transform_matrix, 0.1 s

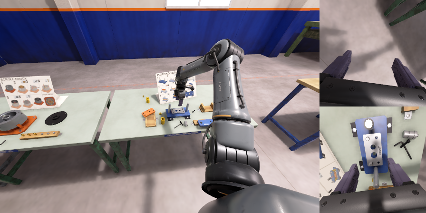R 227 -770 1030, 0 -3 -100, -46 89 -3, 67. L 502 96 843, 23 -25 -94, -36 -92 16, 94. Base. Head -73 43. Camera 184 -79 1604, 21 -70 -68, -96 -29 0
right matrix: -0.889 -0.458 -0.004 0.227 -0.458 0.888 -0.030 -0.770 0.017 -0.025 -1.000 1.030; gripper: 0.067
left matrix: 0.906 -0.358 0.227 0.502 -0.301 -0.920 -0.250 0.096 0.298 0.158 -0.941 0.843; gripper: 0.094
base: 0.000 0.000 0.000
head: -1.278 0.752

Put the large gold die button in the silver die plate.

right matrix: -0.811 -0.585 0.002 0.241 -0.584 0.810 -0.058 -0.764 0.032 -0.048 -0.998 1.046
left matrix: 0.906 -0.358 0.227 0.503 -0.301 -0.920 -0.250 0.096 0.299 0.158 -0.941 0.843
head: -1.276 0.752
